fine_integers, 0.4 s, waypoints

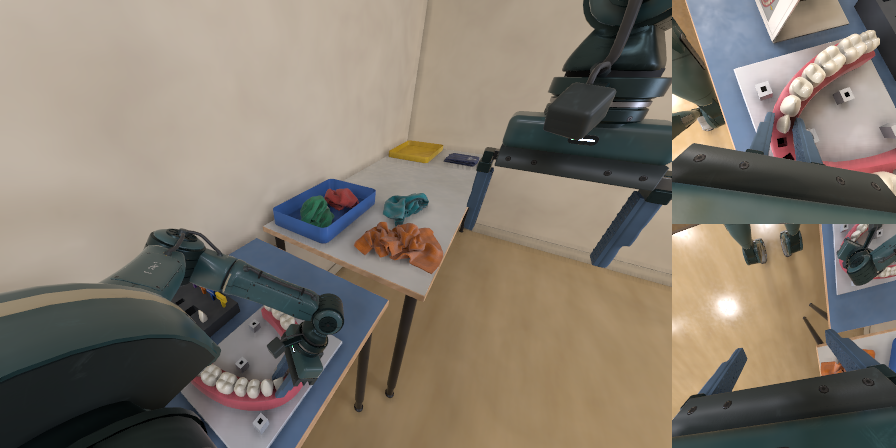R 417 6 493, 0 0 -100, 0 100 0, 110. L 259 313 67, -48 29 -83, 52 85 0, 27. Base. Camera 103 52 646, 70 49 -52, 58 -82 0
41663,570,49329,-7,-31413,-9,11000,25904,31286,6661,-6923,-24607,-2092,2708,0,0,0

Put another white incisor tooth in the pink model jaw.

41664,580,49331,-5,-31415,-6,11000,25977,31500,10073,-7044,-24593,-2109,2708,7,-8,1
